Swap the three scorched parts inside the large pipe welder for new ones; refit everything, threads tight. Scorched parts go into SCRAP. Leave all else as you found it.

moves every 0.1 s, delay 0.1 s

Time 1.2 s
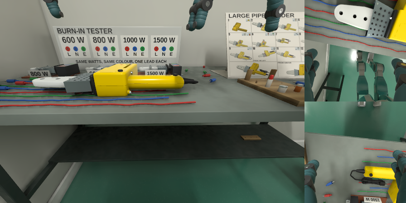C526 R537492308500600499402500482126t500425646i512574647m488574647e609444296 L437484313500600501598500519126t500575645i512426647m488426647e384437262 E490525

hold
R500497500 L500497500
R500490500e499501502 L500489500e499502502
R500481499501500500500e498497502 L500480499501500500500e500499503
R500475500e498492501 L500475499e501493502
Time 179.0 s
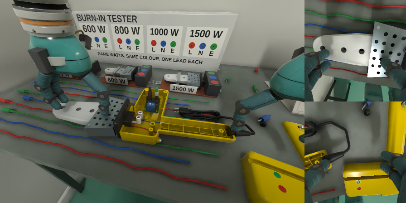C540 R557547281510599500591491460090t500446645i512553647m488553647e612457252 L460544300489599503598511484090t500554645i512447647m488447647e394469292 E514540

R503513496 L496513497
R503514496t500500502 L496514497499500505500t500501502
L496514497
R503514496 L495515497
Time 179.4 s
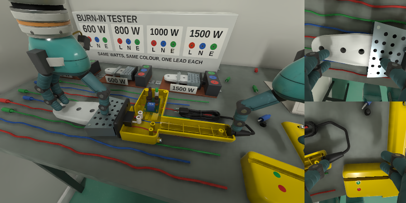C540 R557548281508600501591493459091t500445644i512553647m488553647e613457251 L460545300492600503598508484089t500554645i512447647m488447647e393469291 E514540

hold
Rt500501503 Lt500501502
hold
R502514496495500493500
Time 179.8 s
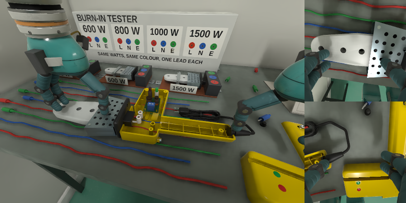C540 R557548281507600502591494459091t500445645i512553647m488553647e613457250 L460545301493600503599507484090t500554645i512447647m488447647e393469291 E514540

Rt500502502 Lt500501502
hold
Lt500501502
R503516496 L496516496t500501502
R503517496 L496517496
R504518496t500502501 L496518496
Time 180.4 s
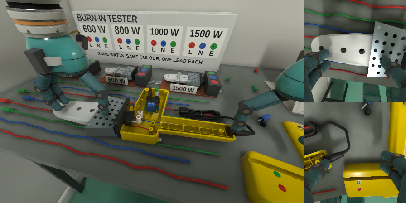C540 R557548281507600502591495459091t500445646i512553647m488553647e613457250 L460544301494600503599507485090t500554646i512447647m488447647e392469291 E514540

R504519496 L495519496
hold
hold
R503519496
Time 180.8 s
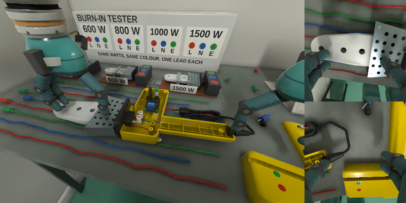C540 R557548281506600503591495459091t500445645i512553647m488553647e614457250 L460545301494600503599506485090t500554646i512447647m488447647e392469290 E514540

R502518496
R503518495
hold
R504518495 Lt500500501
R505518496
R504518497t500503502
R503518497t500504502
hold
